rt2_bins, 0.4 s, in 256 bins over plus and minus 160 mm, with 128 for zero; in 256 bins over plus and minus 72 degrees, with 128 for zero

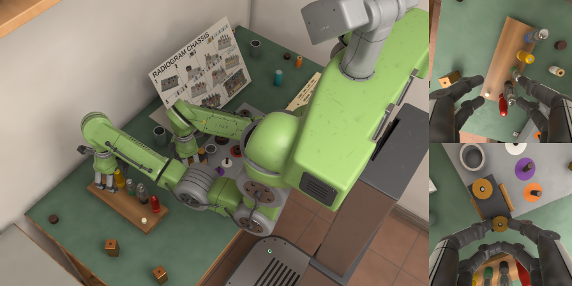R 440 74 123, 0 0 -100, -92 40 1, 17, tips 18 -17 145, 18 17 145, -18 5 141, -18 -4 141. L 552 282 184, 0 -1 -100, 33 -94 1, 50, tips 18 33 147, 18 -33 147, -18 -33 147, -18 33 147. Base. Camera -115 659 1341, 35 -47 -81, -79 -61 1

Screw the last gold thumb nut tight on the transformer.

0 133 123 128 128 128 74 250 128 128 128 128 128 128 128 128 128 128 128 128 128 128 128 128 128 128 153 128 128 128 128 128 128 128 128 128 128 128 128 128 128 128
